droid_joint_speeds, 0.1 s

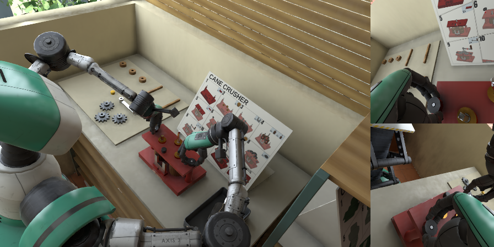R joints 104 52 -86 88 127 -88 -78, 492 -178 136, -1 -1 -100, -43 90 0, 22, tips 14 29 124, 23 65 125, 6 66 125, -10 40 61, -21 39 55. L joints 127 21 -108 106 77 -89 113, 513 29 136, -1 -1 -100, -86 -50 1, 22, tips 15 -27 124, 24 -64 126, 7 -64 125, -10 -40 63, -21 -39 57. Torso joints 179. Base. Camera 9 -489 846, 59 44 -68, 66 -74 9

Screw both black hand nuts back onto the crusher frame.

[0.25, 0.65, -0.33, 0.91, -0.62, 1.26, 2.04, 0.92, 0.000, 0.000, 0.000, 0.000, 0.000, 0.000, 0.000, 0.000, 0.000, 0.001, -0.001, -0.018, -0.005, 0.000, -0.016, -0.06, 0.74, -0.04, 0.37, -0.21, 1.29, -1.98, 0.93, -0.005, -0.011, -0.010, -0.009, 0.019, -0.009, -0.009, 0.013, -0.010, 0.001, 0.001, -0.017, 0.000, 0.000, 0.000, 0.012, 0.000, 0.000, 0.00]
